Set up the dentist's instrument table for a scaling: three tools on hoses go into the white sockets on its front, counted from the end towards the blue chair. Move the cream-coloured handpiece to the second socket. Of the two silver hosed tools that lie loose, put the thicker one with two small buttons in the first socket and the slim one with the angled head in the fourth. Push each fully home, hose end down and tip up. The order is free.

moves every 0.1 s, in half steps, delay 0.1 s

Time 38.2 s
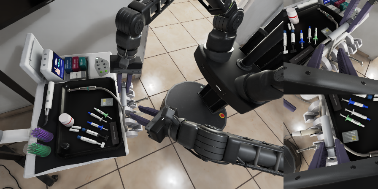C560 R492625326492595471401489491022e557549405 L505621301437561549565507575034e632579257

R522506485502532485500 L517512474498476474500
R520506484502532485500 L518510472500476473500
R520506484501532483500 L518510472500476476500
R520506484501532483500 L518510475498476474500e489474515
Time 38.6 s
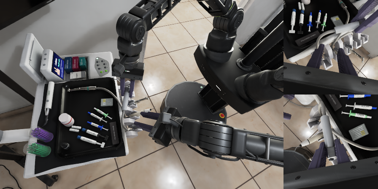C560 R496627323498596474401502516022e557551400 L509624294443573537550495586034e632568260

R520506484502534485500 L519510474498476474500e487478515
R519506482502534485500 L518510472498476474500e484476518
R520508484502532485500 L518510472498476474500
R519508485502532485500 L521510475498476474500
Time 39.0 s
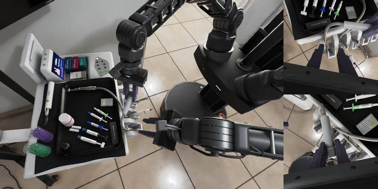C560 R500629319504597475410514541022e557553396 L513626288452583527532488594034e630562263

R522506483502532482500 L521508475498476474500
R520506484502532482500 L519508474500476476500
R520508484502534485500 L519510474498476474500
R522508483502534485500 L521510475498476474500
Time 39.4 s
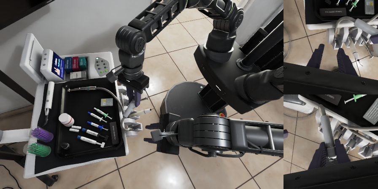C560 R505631314511596475428525564022e557556391 L518629281466592518508484598034e624558268

R522506483502532482500 L521508475498476474500
R520506484502532482500 L521510475500476473500
R519508482502532485500 L519510477500476473500e462506524
R519508482502532485500 L522508477498476474500e461500528
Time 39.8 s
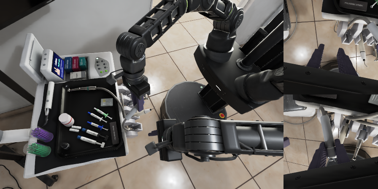C560 R509632310516595473447531579022e557557389 L521631276480597514489484598034e619559271

R519506482504534483500 L516504482498482480500e468502524
R519506482502534485500 L509502492
R518506484502534485500
R518502484502534485500
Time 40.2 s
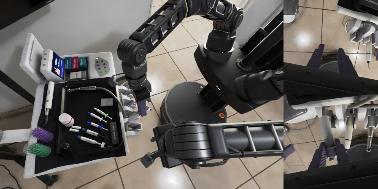C560 R513634306521593470473535590022e558559387 L525633272492599512474487596034e614559275

R518504481502532485500
R518504481499532484500
R519504482499534484500
R519504482502534485500
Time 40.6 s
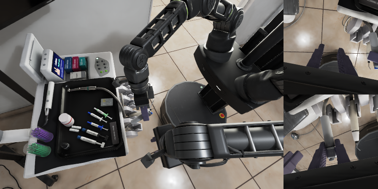C560 R517635302524591466501535594022e558559386 L525633272492599512475487596034e614559275

R516502488502524487500
R509500495500510494500
hold
hold
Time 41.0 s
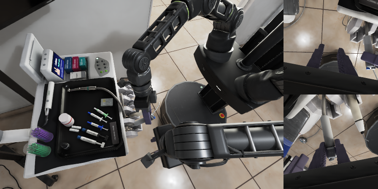C560 R520636299526589462520533592022e558559386 L525633272492599511475487596034e614559275

hold
hold
L501498504
hold
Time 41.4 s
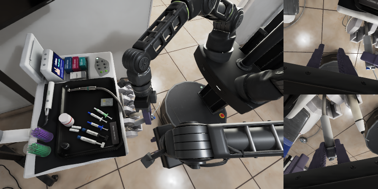C560 R520636299526589462520533592022e558559386 L525633272492599511475487596034e614559275

hold
hold
hold
hold
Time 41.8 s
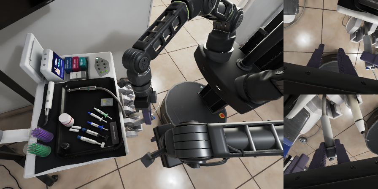C560 R520636299526589462520533592022e558559386 L525633272492599511475487596034e614559275

hold
hold
R500530503500502500500
R500558503503502500500
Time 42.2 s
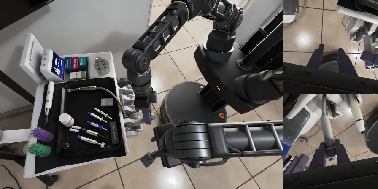C560 R520637298526589462520533592022e558559386 L525633272492599511475487596034e614559275

R503550503 L500498503
R507526502
R508516503499502501500
R508516503
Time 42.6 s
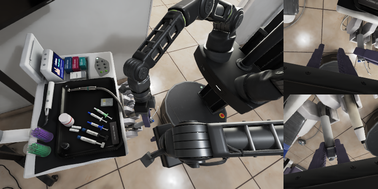C560 R521647299525589463521532592022e557562385 L524633273492599512475487596034e614559275

R508516503499500501500
R510518505500500503500
R510518505500500503500
R511514503500500503500
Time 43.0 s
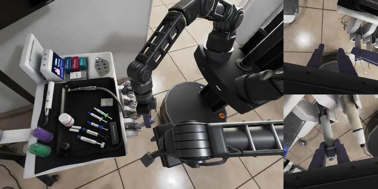C560 R522651299523590462521533592022e557561386 L524633272492599512475487596034e614559275

R506506503
R503500503
hold
hold
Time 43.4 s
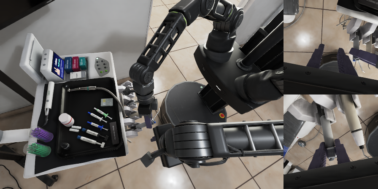C560 R523653299523590462520534592022e557560386 L524633273492599512475487596034e614559275

hold
hold
hold
hold
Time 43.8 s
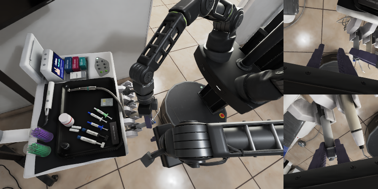C560 R523653299523590462520534592022e557560386 L524633273492599512475487596034e614559275

hold
hold
R492510500498500504500
R480522499497498508500
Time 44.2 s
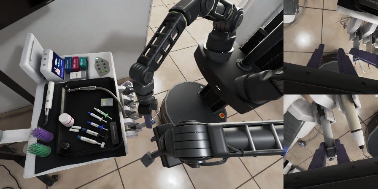C560 R523653299522590462520534592022e557560386 L524633273492599512475487596034e614559275

R476526500498498507500
R477522499500500506500
R483518499498500504500
R489510500
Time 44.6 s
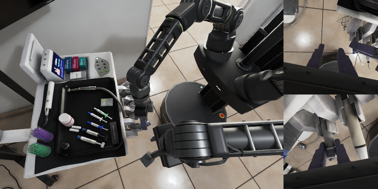C560 R518659298519590462517536592022e556564385 L524633273492599511475487596034e614559275

R494504500
hold
hold
hold
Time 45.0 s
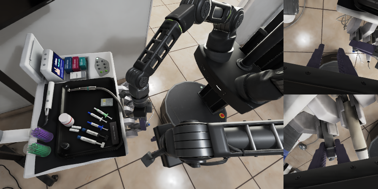C560 R517659298519590461517536592022e556566384 L525633273492599511475487596034e614559275

hold
hold
hold
hold
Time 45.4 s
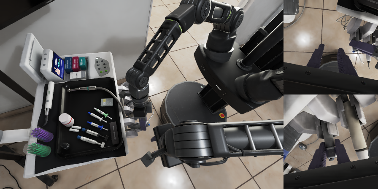C560 R517659298519590461517536592022e556566384 L525633273492599511475487596034e614559275

hold
hold
hold
hold
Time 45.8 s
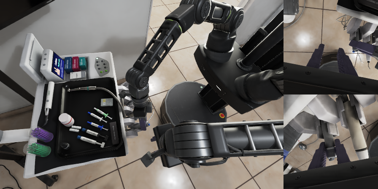C560 R517659298519590461517536592022e556566384 L525633273492599511475487596034e614559275

hold
hold
R494502503499500501516
hold
hold
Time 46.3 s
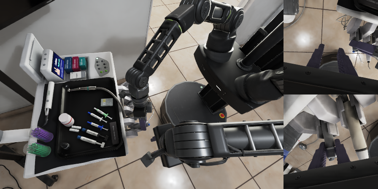C560 R517659298519590461518536592022e555566385 L525633273492599511475487596034e614559275

hold
R496504501
hold
hold
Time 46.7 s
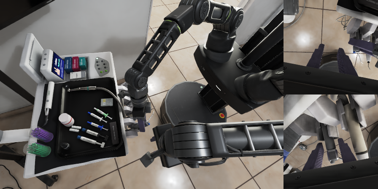C560 R516660298518590461518536592038e555567385 L524633272492599512475487596034e614559275

R501496501
R500490506
R497470514
R490446525
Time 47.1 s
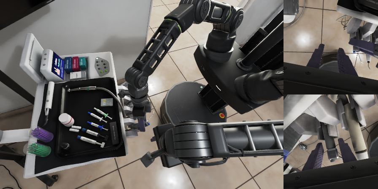C560 R516659299518590461517536592038e555566385 L524633272492599512475487596034e614559275

R486428535500498500500
R484422542500494503500
R485436543501486507500
R485454543501478510500
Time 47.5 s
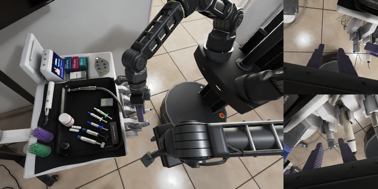C560 R513643307518590461513537592038e556557391 L524633273492599512475487596034e614559275

R488466543501472513500
R487472545501470516500
R487476545501468516500
R485480543501466516500
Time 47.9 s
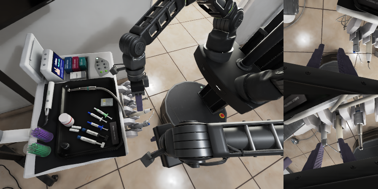C560 R509636316515592465490537592038e557552397 L524633273492599512475487596034e614559275

R488480543501466516500
R488478543501468516500e497492527
R485478543501468516500
R487480545501466516500
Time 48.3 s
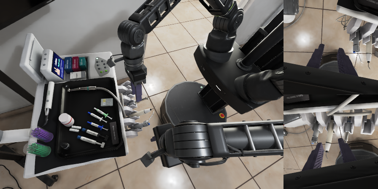C560 R506632325513594469462534586038e558549403 L524633273492599512475487596034e614559275

R487478542501466516500
R487478542501468516500
R485480543501468516500
R485478543501468516500 L491496514498500504500
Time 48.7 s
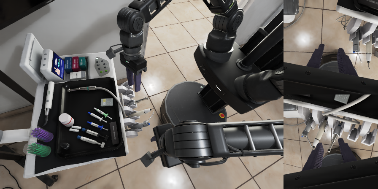C560 R503627335509596472438527573038e559546408 L524633273492599512475487596034e614559275

R488480543501466516500 L463490545495502513500e491478522
R487478545499466517500 L440484571492504521500
R485478543499468517500 L432480579492504524500
R486478540501468516500 L433480578493502525500
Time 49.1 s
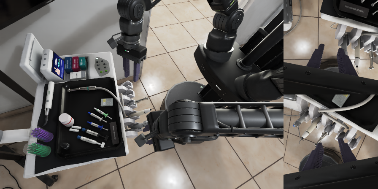C560 R499623344503596473418518554038e561542415 L515631283482598508478488597034e612555279

R487480542501468516500 L433480578493502525500
R487478542501468516500 L432482579493504525500
R487478542501468516500 L432486579492504527500
R486478540501466516500 L432492576492504527504
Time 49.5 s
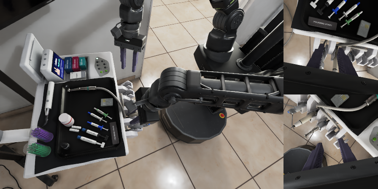C560 R496618353498596473406507532038e563539421 L499627300464593503482490598034e607552286

R487478542499466517500 L432498579492504527500e470508536
R488478541501468516500 L432504576492504529500e469512537
R487476539501468516500 L433510578492504529500
R487478539499468517500 L433514575492504529500
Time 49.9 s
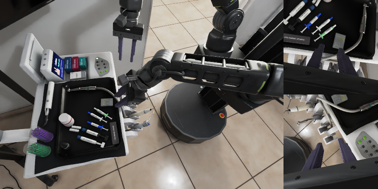C560 R492614362493596472400495507038e566536427 L484628318447585499487493599037e601553294

R487480542499468517500 L433518575490504531500
R487476539501468516500 L433522575490504531500
R487476539501466516500 L435522577492504529500e460530569
R487478539501466516500 L445518564493504525500e468532560
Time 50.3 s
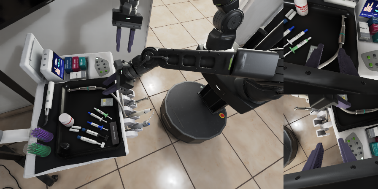C560 R489609371489595470403483482038e569535433 L468632334430571495491498600038e593556308

R487480539501468516500 L472508534495502515500
R489476538499468517500 L493500507498500507500
R489476538499468517500 L502496496
R492482532501472513500
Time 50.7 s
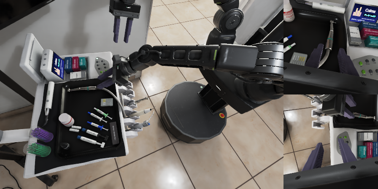C560 R485605380485593466414471458038e572533438 L463634341424564494493500600038e589560316

R496488517501486507500
R500496503500496503500
R503498497
hold
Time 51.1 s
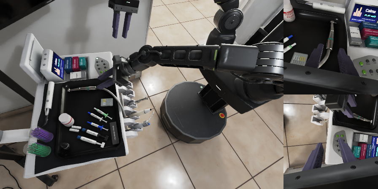C560 R484603383484592465420467450038e573533440 L463634341424564494493500600038e589560316

R503498500
hold
R503498497 L503498497
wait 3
L480518496
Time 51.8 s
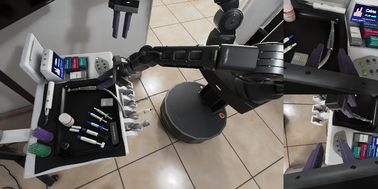C560 R484603383484592465420467450038e573533440 L463634341424564494493500600038e589560316

L459536494500502500500
L458540495
L468528497
L476522498
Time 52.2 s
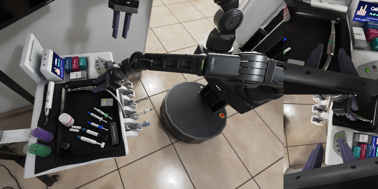C560 R484603383484592465420467450038e573533440 L455641340424565495493500600038e584570318

L480518496
L489508500
hold
hold
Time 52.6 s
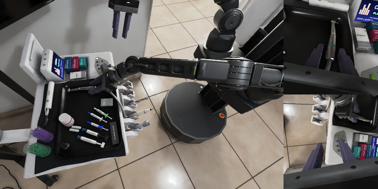C560 R484603383484592465420467450038e573533440 L451645340424565495493500600038e582579321

L504498499500500500469
hold
hold
L501498499
hold
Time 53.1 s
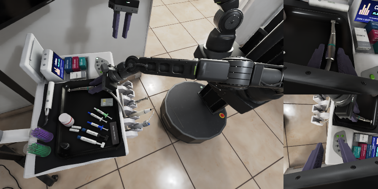C560 R484603383484592465420467450038e573533440 L451645340424565495493500600028e582578321

hold
hold
hold
L510470496
L517444492
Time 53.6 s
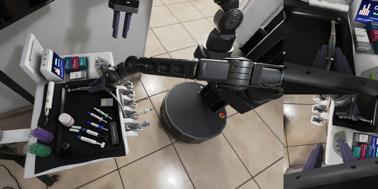C560 R484603383484592465420467450038e573533440 L451645339424565495493500600020e582579321

L520436490500504503500
L522450491498510504500
L523462490498516507500
L527470491498522510500e526464449
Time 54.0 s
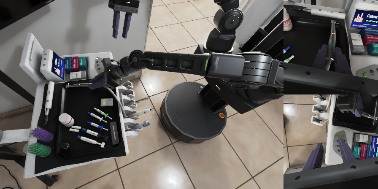C560 R484603383484592465420467450038e573533440 L454633338422563497497501600020e586568316

L532478490497528511500
R505498493 L533486491497532511500
R504498463 L534488493495532513500
R504500431 L534490493497532514500
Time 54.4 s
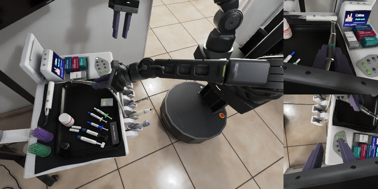C560 R484603383484592465420467450038e573534440 L460629336419557512517504599020e592560305

R506500415 L536490492497532514500
R508502414 L539490492495532513500
R506500415 L540490493495532513500
R505500417 L538490495497532514500e518492475
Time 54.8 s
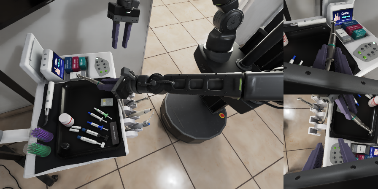C560 R485604363484592465420467450038e567536431 L469626334418548532542511590020e599555295

R505502417 L539492492497532514500e517498474
R506502421 L537490490495532513500e511502479
R505500452 L537490493495532513500
L537490493495532513500
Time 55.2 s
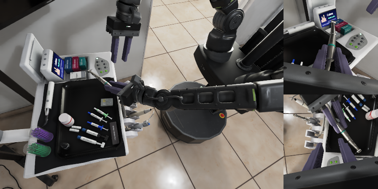C560 R486604347484592465420468450038e563539424 L476625333423542548559518579020e602555291

L537490493495532513500
L537490490497532514500
R501498499 L537490490497532514500
L534492490495530513500
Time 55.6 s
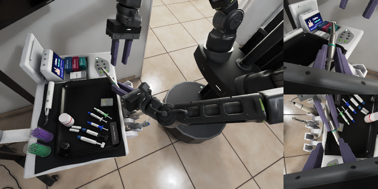C560 R486604346484592465420467450038e563539423 L484623331433537564574527562020e604556287

L521492494497518508500
L507496499500506503500
hold
hold
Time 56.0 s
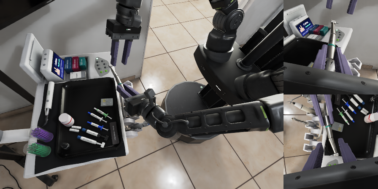C560 R486604345484592465420467450038e563539423 L489622330440535572580533550020e604558286

L501498499
hold
hold
R498530489
R492560477
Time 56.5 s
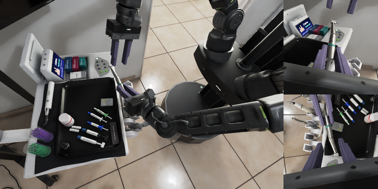C560 R486604345484592465420467450038e563539423 L489622330440535572580533550020e604558286

R491564476
R492552480
R496542484
R496530487
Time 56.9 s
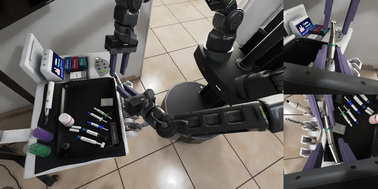C560 R484617341484592465420467450038e559544419 L489622330440535572580533550020e604558286

R499516493
hold
hold
R501498501500500500468
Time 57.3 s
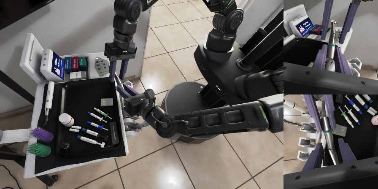C560 R483622339484592465420467450038e557546418 L489622330440535572580533550020e604558286

R501498501
hold
hold
hold
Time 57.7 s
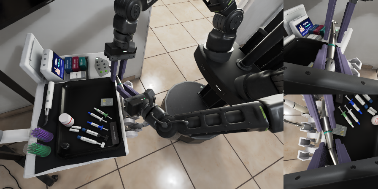C560 R483622339484592465420467450021e557546418 L489622330440535572580533550020e604558286

hold
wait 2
L501498501500500500522
hold
hold
